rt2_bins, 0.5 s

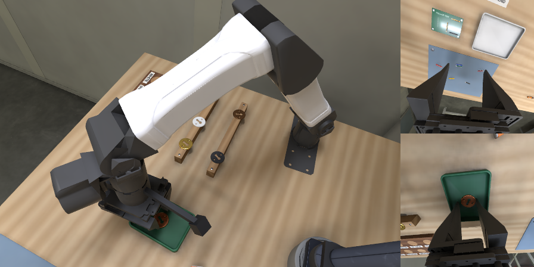R 304 16 17, 0 -1 -100, 3 100 -1, 37. L 398 294 110, -6 -2 -100, -1 100 -2, 75. Camera 192 168 557, 17 -56 -81, -94 -35 5

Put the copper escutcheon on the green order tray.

0 123 124 183 128 128 128 0 128 128 128 128 128 128 0
